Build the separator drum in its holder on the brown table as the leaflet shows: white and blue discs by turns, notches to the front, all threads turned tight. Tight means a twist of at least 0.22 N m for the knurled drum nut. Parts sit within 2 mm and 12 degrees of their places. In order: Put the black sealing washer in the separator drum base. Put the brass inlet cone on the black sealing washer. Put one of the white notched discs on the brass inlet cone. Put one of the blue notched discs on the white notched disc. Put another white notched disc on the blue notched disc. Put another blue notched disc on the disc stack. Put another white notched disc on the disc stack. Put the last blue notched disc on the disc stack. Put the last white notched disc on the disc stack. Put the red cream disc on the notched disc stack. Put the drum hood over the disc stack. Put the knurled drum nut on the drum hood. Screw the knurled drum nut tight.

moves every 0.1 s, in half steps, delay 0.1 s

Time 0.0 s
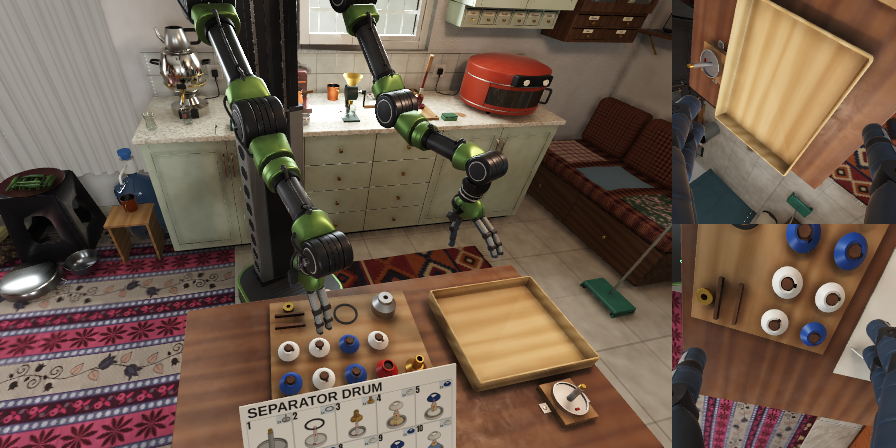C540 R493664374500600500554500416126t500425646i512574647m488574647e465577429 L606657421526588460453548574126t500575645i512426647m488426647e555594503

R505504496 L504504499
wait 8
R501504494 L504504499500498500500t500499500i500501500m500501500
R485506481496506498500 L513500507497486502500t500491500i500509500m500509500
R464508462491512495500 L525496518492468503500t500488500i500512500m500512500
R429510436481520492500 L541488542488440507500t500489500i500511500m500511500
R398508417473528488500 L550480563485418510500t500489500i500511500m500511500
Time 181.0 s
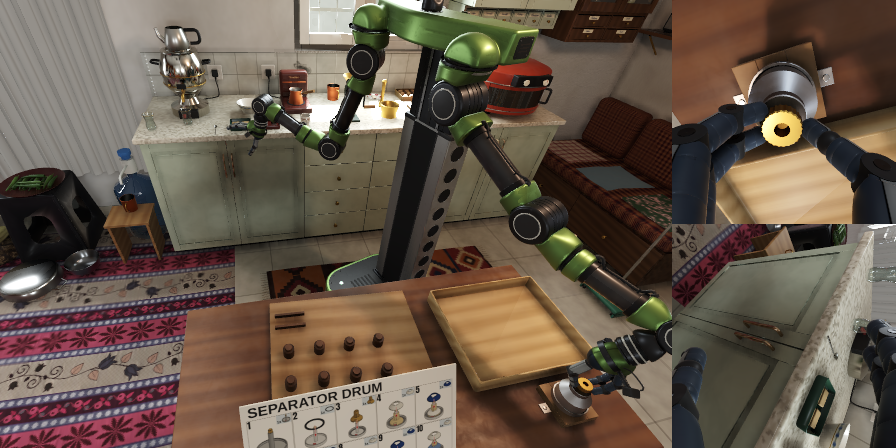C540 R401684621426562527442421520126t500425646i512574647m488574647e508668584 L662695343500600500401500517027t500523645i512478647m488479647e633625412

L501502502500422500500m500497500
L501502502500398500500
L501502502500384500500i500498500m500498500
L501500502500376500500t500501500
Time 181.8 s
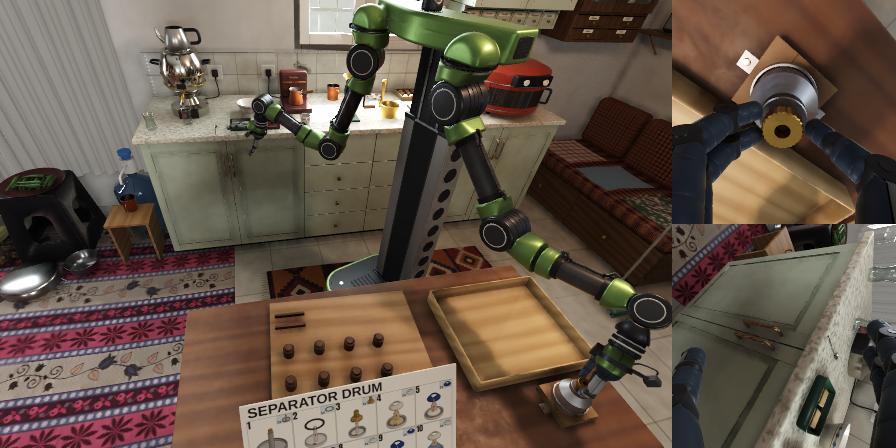C540 R401684621426562527442421520126t500425646i512574647m488574647e508668584 L663695343500600501438501422034t500526645i512475647m488475647e625646427

L500500503499374498500
L501500502499374498500
L502500499499396498500
L502500499497434500500
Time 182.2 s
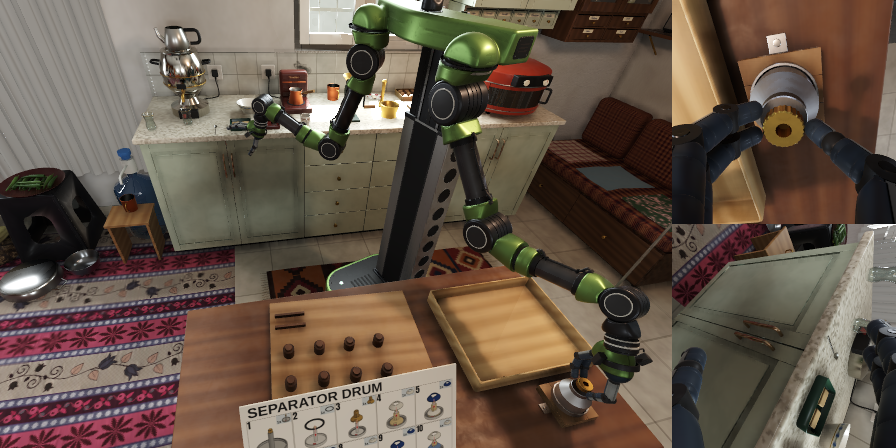C540 R400684621426562527442421520126t500425646i512574647m488574647e508668584 L662695343500600501514501401034t500526645i512475647m488475647e616654433

L502500499499470498500
hold
hold
hold
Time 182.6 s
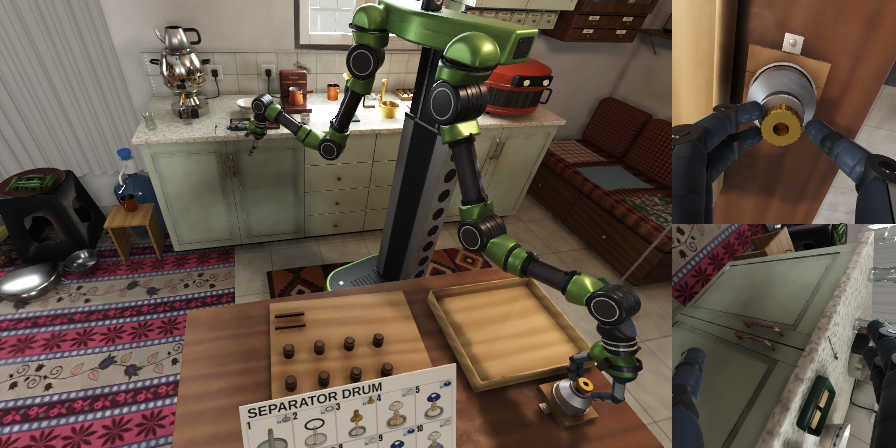C540 R400684621426562527442421520126t500425646i512574647m488574647e508668584 L663694343500600500534500406034t500526645i512475647m488475647e615655433

L501502504500502500500t500496500i500505500m500505500
L501502504500506500500t500495500m500506500
L501502504500514500500i500505500m500506500
L500502503500526500500t500498500i500506499m500501499
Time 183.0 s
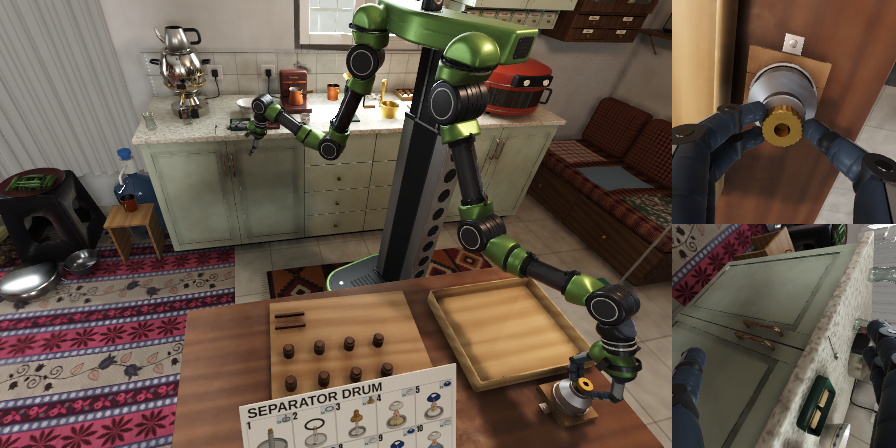C540 R400684621426562527442421520126t500425646i512574647m488574647e508668584 L663695343500600500532500405028t500523646i512478647m488479647e615655433

L500502503498550501500t500497499i500503499m500503499
L501502502498574501500t500493498i500505498m500506498
L501502502501604502500t500491497i500506498m500507498
L500502503501628502500t500492497i500505498m500506498
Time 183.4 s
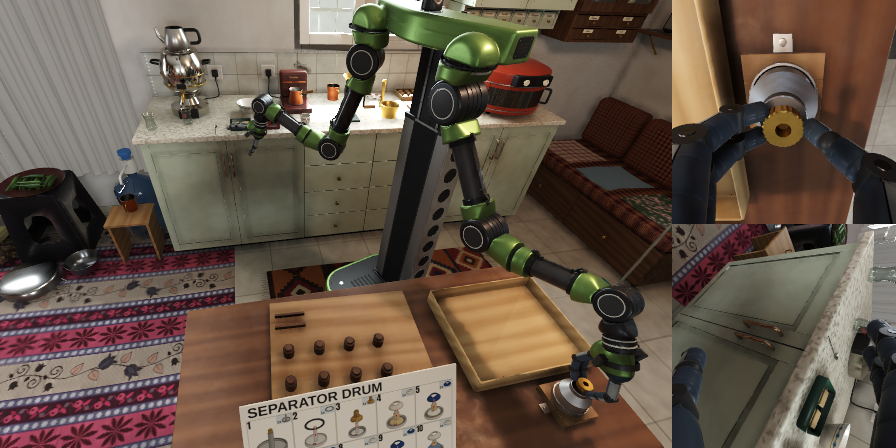C540 R400684621426562527442421520126t500425646i512574647m488574647e508668584 L662695343500600500504500400027t500523645i512479646m488480647e617654433

L500502503498642501500t500491497
L500500503498650501500t500491497i500506498m500507498
L500500503500650503500
L500500503500650503500t500491497
